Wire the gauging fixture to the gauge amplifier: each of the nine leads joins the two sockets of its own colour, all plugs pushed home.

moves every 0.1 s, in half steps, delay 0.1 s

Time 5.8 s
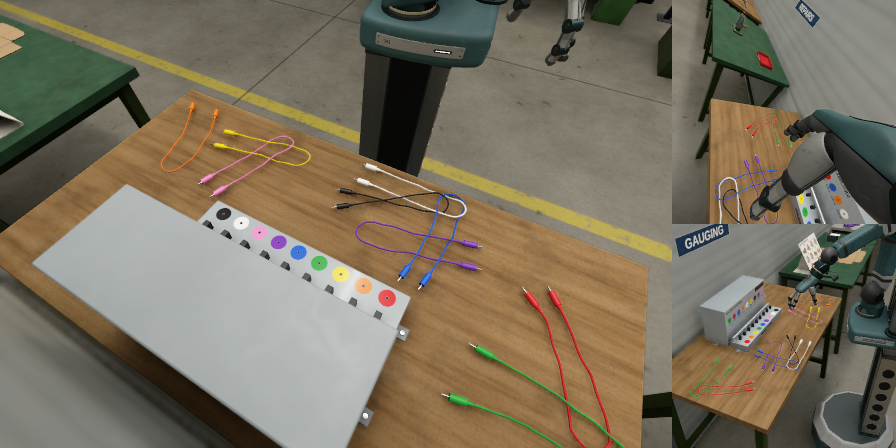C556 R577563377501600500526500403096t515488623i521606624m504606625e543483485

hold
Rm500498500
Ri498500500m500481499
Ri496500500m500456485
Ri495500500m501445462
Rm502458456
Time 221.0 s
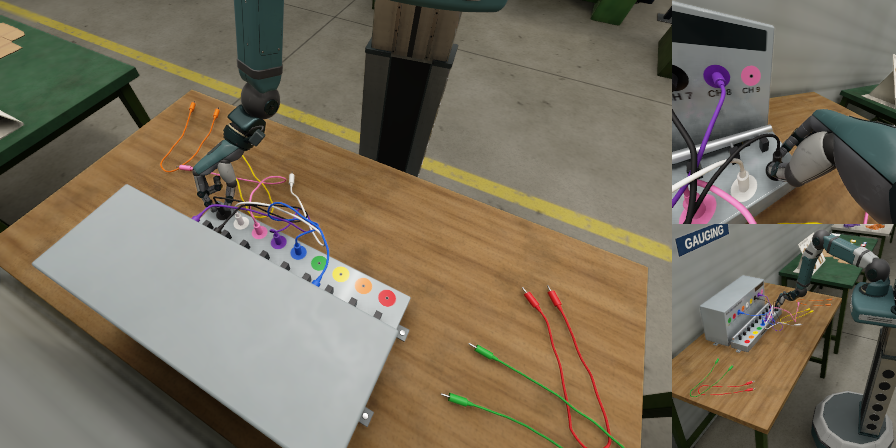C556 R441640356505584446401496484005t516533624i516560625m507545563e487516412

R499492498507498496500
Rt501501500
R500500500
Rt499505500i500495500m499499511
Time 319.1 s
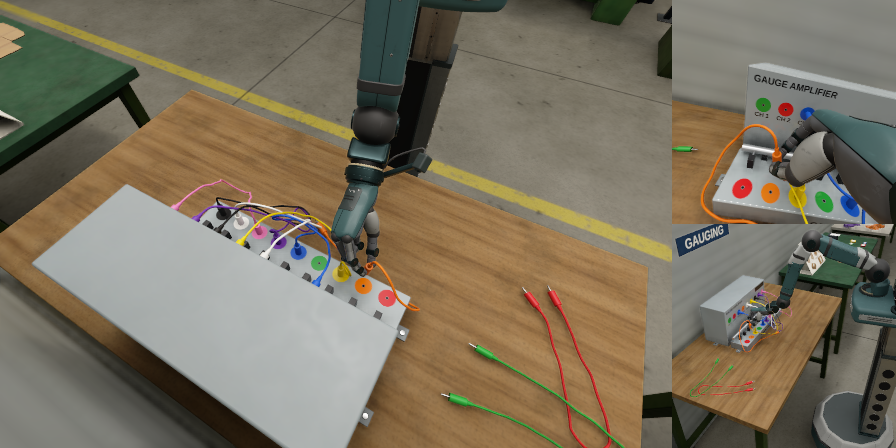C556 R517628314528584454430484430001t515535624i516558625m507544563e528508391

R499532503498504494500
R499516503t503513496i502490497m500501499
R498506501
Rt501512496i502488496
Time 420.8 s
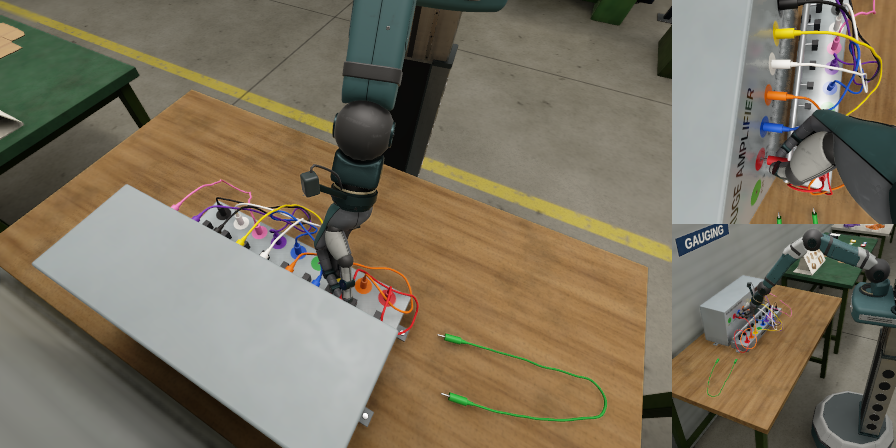C556 R507618298519547414454582534001t515535624i516558625m507545564e528505392

R499500492498500501500t502515495i503485494
hold
R500498494
hold
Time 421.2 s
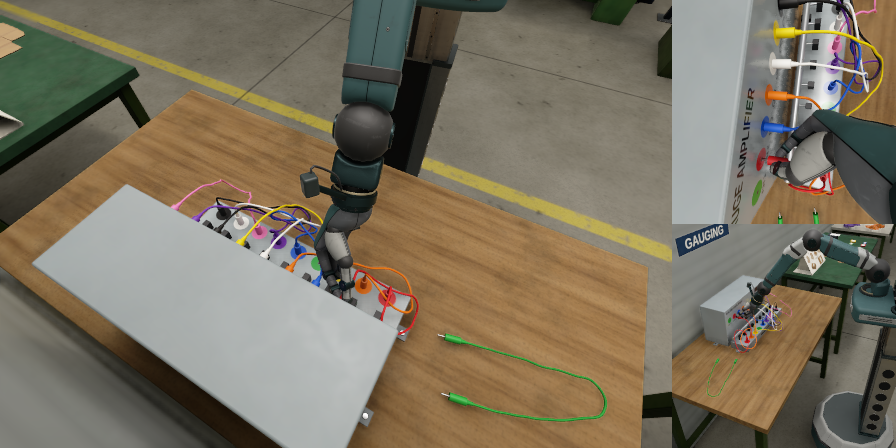C556 R507618298519546413455582534001t514536624i516558625m507545563e528505392

hold
R501498491t503517494i503482493
R501496489t503518494i503481493
R498496486
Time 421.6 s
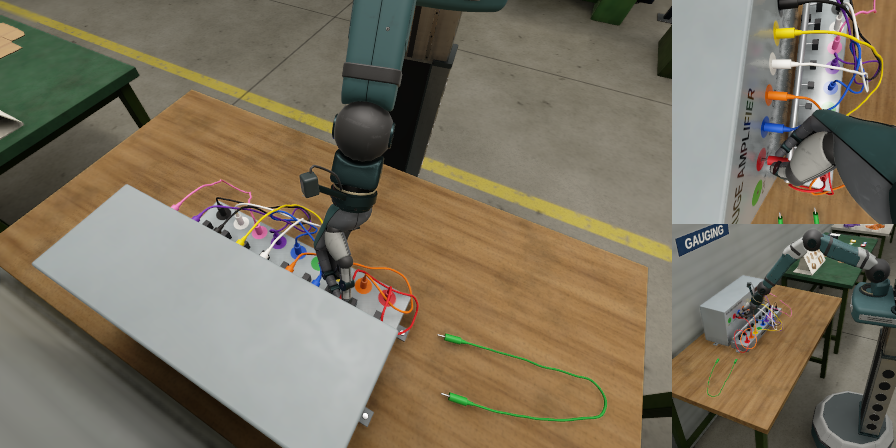C556 R507618298519546413455582534001t514536624i517558626m507545563e528505392

R496494482
hold
hold
hold
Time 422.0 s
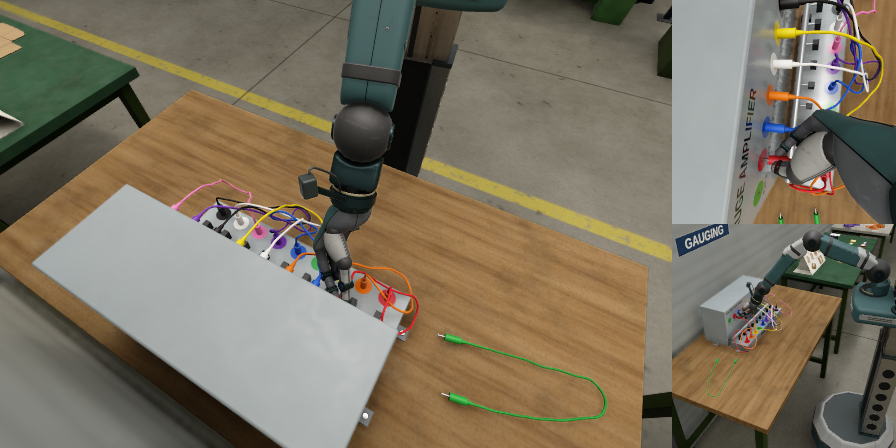C556 R507618297519547414455582535000t513538624i518559626m507545563e528506392

R501496489t505525489i503471486
R503498495496500501500t506528487i504467483
R506502498487508498500t505521491i503474488m500499503
R511504501477518493500t503507498i501490496m500499504
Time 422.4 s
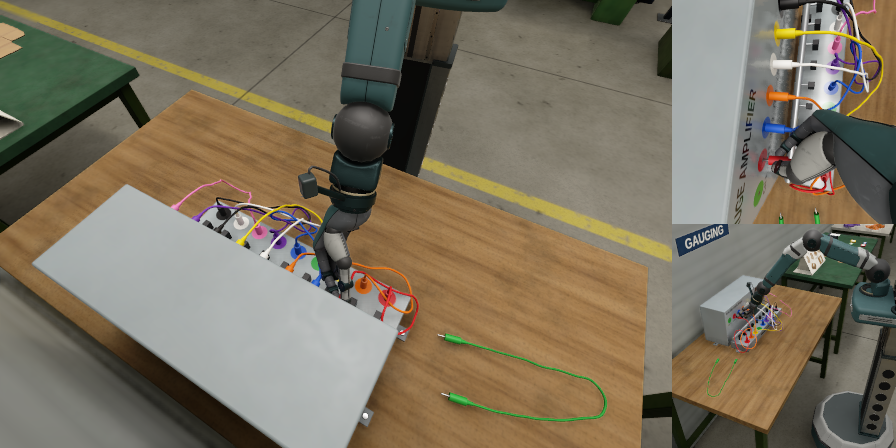C556 R506618297518546413455583534000t513538624i517559626m507545563e528506392

R513506502471522488500t502497500i499501499m500498508
R514508504470522486500t502496501i499502500m499499508
R512510505470522486500t501496501i499502500
R510510505470520486500t502497500m500501503
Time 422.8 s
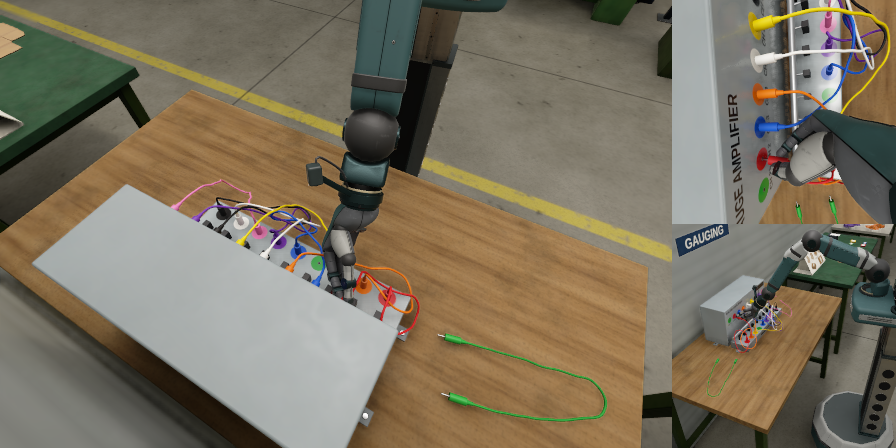C556 R508618298508529405465591524002t514534624i516560625m507543571e529506391

R506506505481512491500t501499500m500501502
R503502503492504496500t500501500
Ri500499500
Rt500506500i501494500
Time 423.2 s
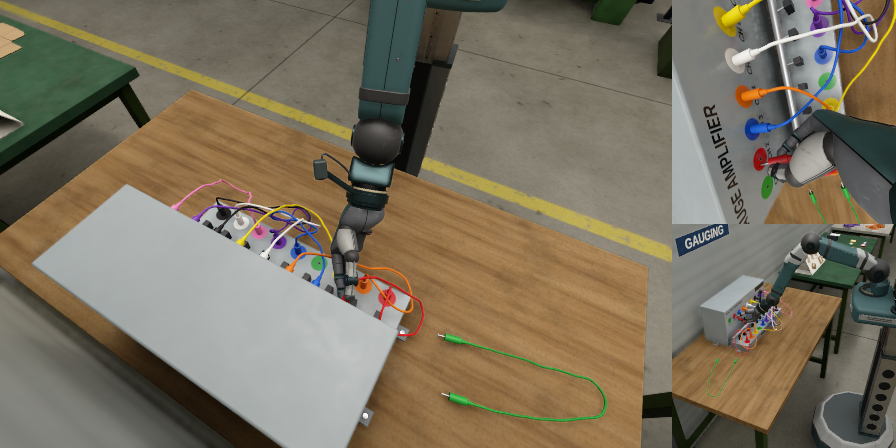C556 R509619298500515401474595514005t516532625i515561626m506544574e530508390

Rt500506500
Rt500507498i501493498
Rt501520493i503480492m500500497
Rt503531486i506470485
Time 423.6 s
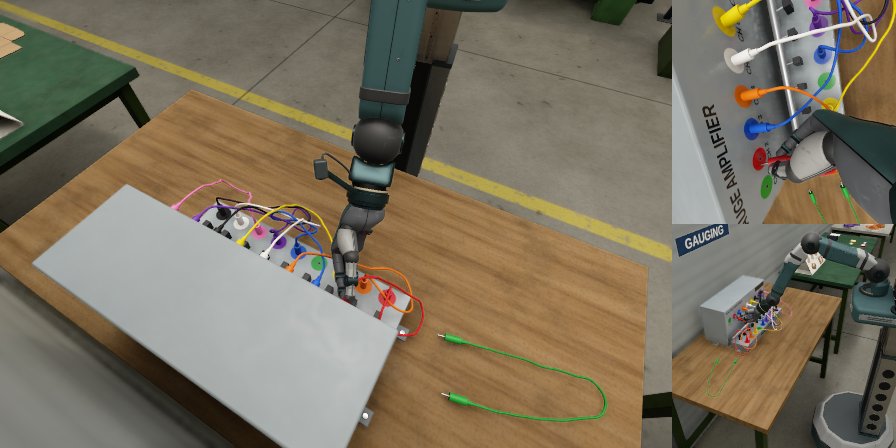C556 R509619298500515401474595514003t515534625i516560627m506544574e530508390

Rt504535483i507467482m500500497
Rm500500497
R497498497m500500497
R496496493m500500497
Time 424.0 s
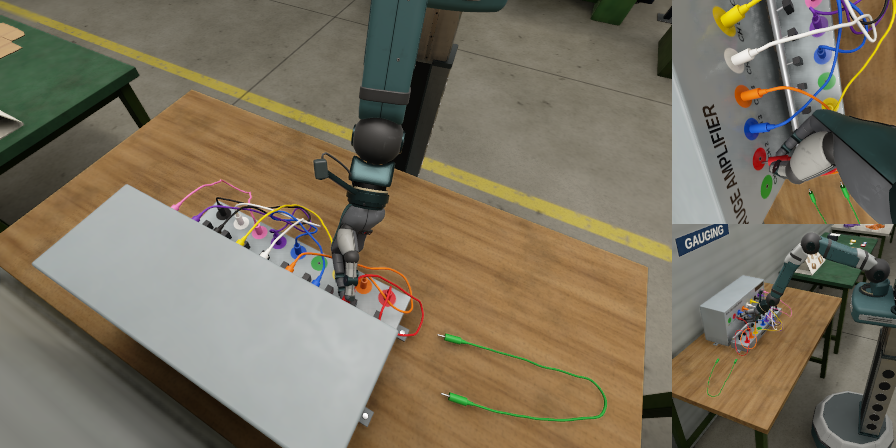C556 R509619298500515401474595514000t515536625i516558625m506544571e530508390

R493494490m500500497
R491492486500502500500
R488492483t505533484i507468483m500500497
R490492482
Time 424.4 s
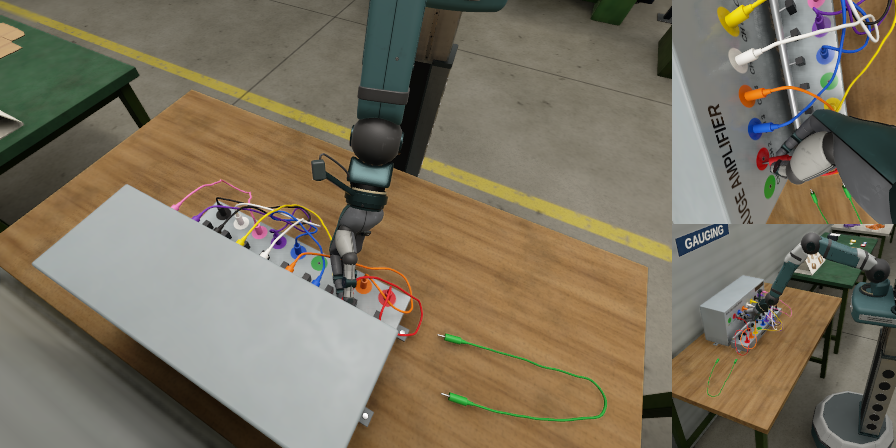C556 R508618297500515401474595515000t513537624i516558626m506544567e529509390

R492494482i507467483m500500497
R493496483
R493498485t515532485m500500497
R494502489
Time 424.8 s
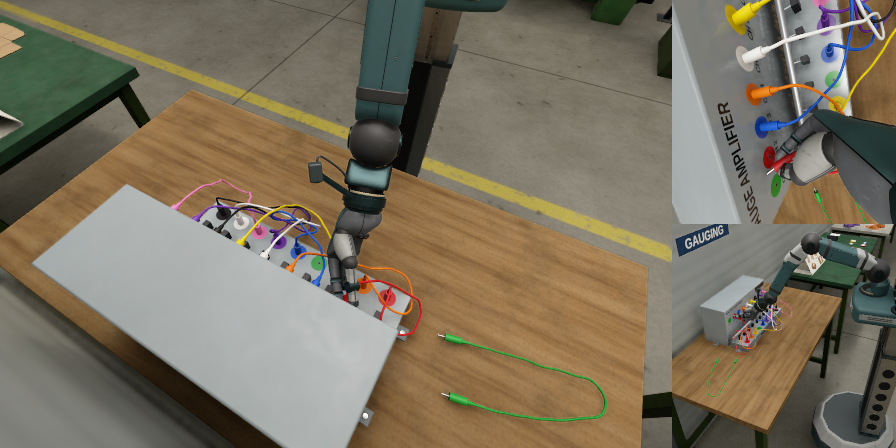C556 R507617295500515401474595515000t501538622i517553624m506545565e529509390

hold
R499502496t521532487i504482489
Rt514521490i500499501
Rt509514494i499501502m500500499
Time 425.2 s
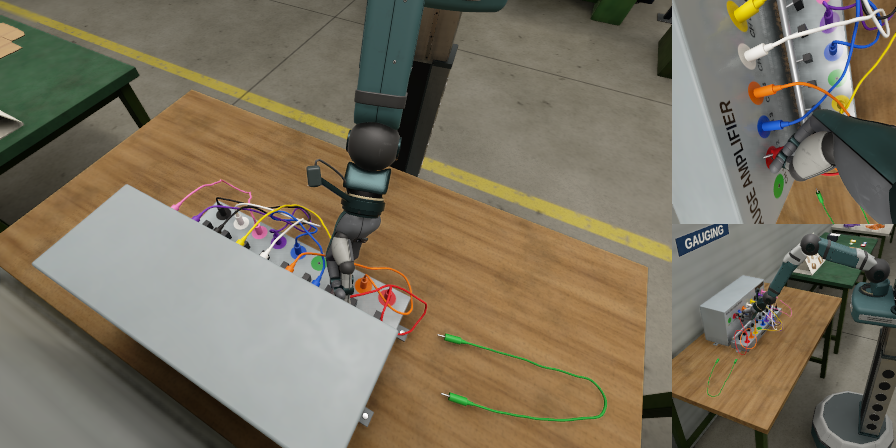C556 R507617294500515401474595514000t509555617i521528611m506545564e529510390

Rt509512494i500499500
Rt506485508i496519511m500498511
R501498502t505484508i496520511
Rm500498509
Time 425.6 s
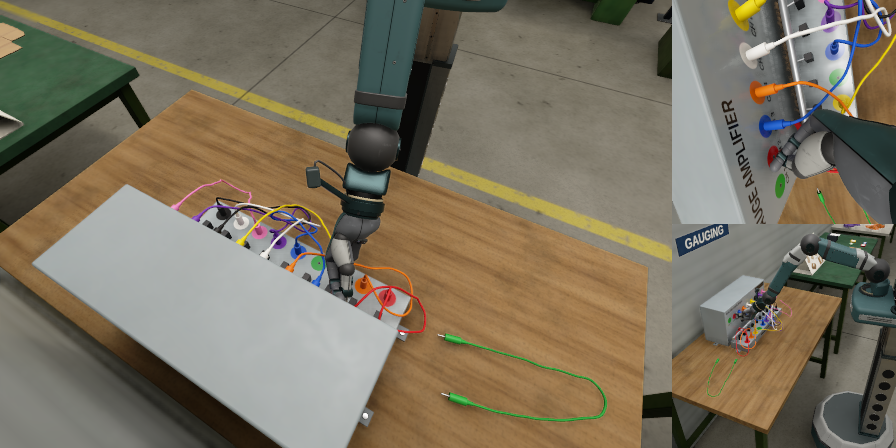C556 R506617293500515401474595515000t510555618i520533616m506545565e529510390

Rt506492504
Rt507489504i498511504
Rt507490504i499510504
Rt506490503
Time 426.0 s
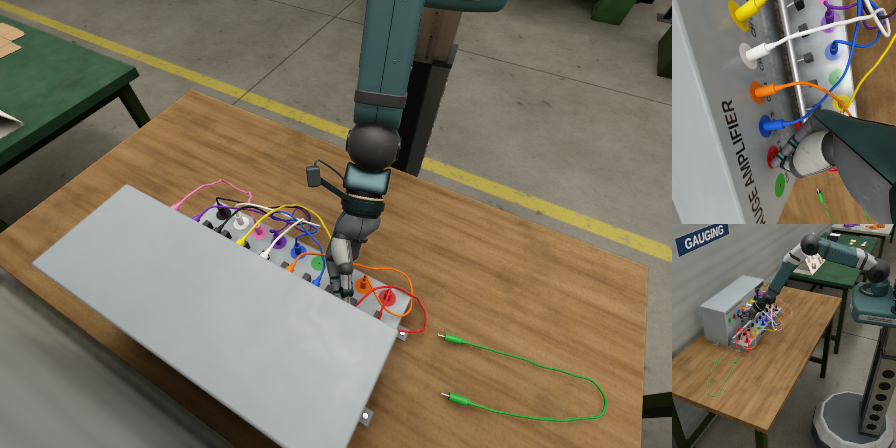C556 R507617293500515401474595515000t508549621i519540622m506543574e529510390

Rt506491503
Ri500510504
Rt505493503
Rt504490503i500514505
Rt504483503i500519505
Rt503479502i500521503
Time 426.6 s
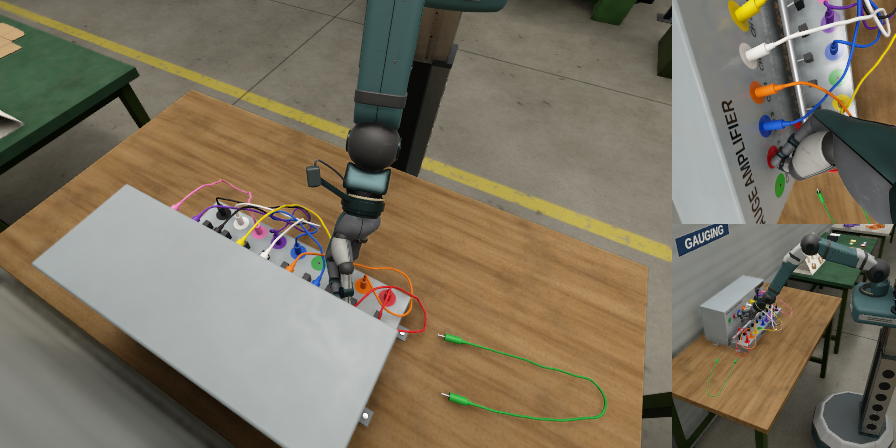C556 R507617293500515401474595515000t508546622i519544623m506543574e529510390

Rt504482501i500518501
Ri500521500
Rt502496500i499521500
Ri497518499
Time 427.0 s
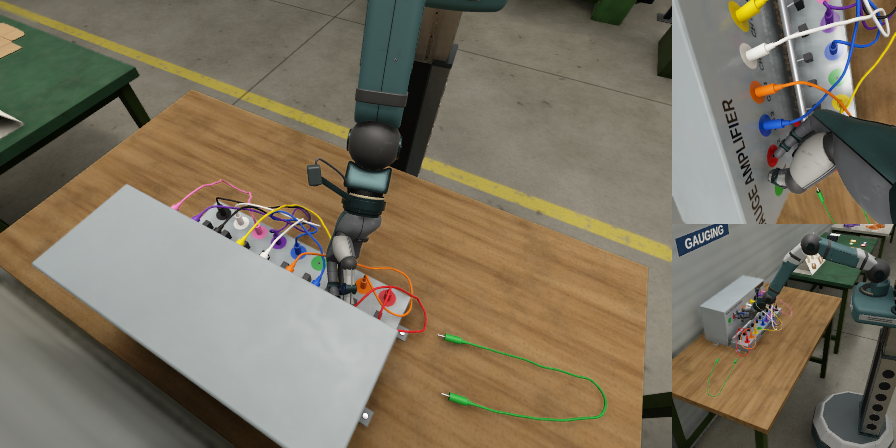C556 R507617294500515401474595515012t512525624i519561625m506543574e529510390

Ri497512499
Rt501500500i496506499
Ri498495501
Ri500492501
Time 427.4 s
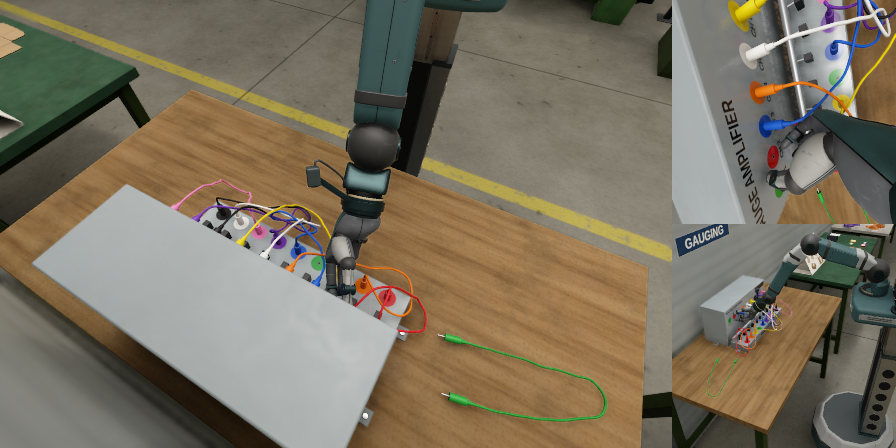C556 R506617293500515401474595515023t514524624i516579624m506543574e529510390

Rt501500500i500492501
R502500506501498502500i500495500
R502500514503498501500
R504500518503496503500i500499500
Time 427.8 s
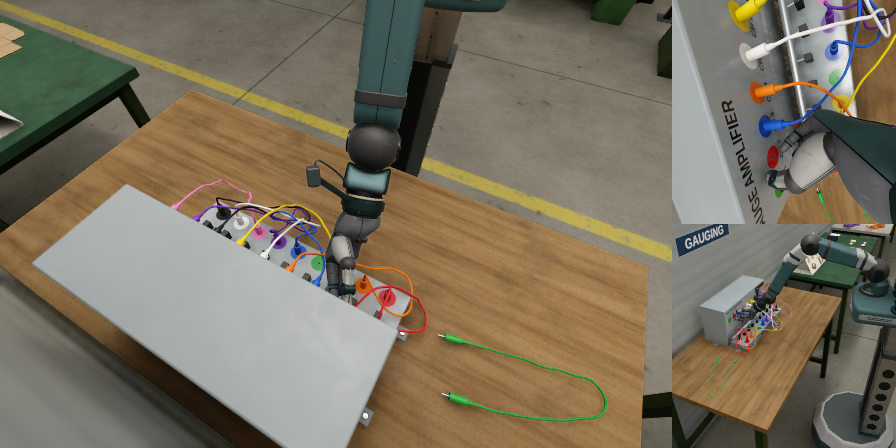C556 R507617294500515401473595515019t514523624i515571625m506543574e529510390

R504502520503496503500
R505502517503496503500
R505502517503496503500
R504500518503496503500
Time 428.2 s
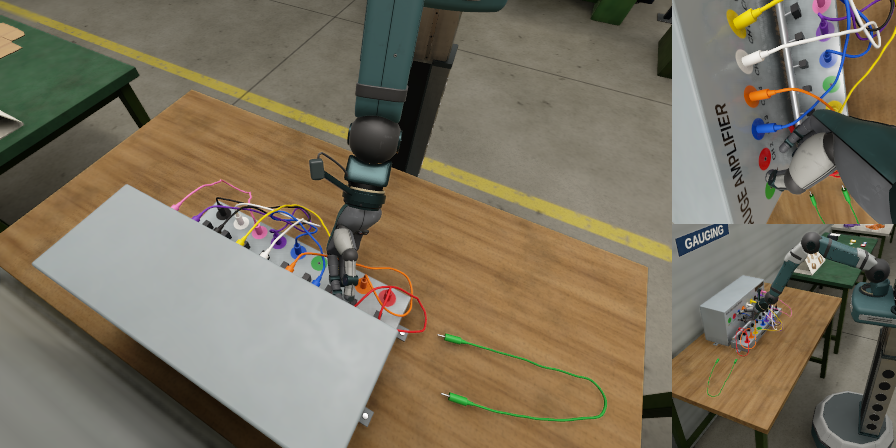C556 R508618298502517402471594516018t515524624i515571625m506543574e529508391

R504502518
R501500510503498501500
R501500504
hold
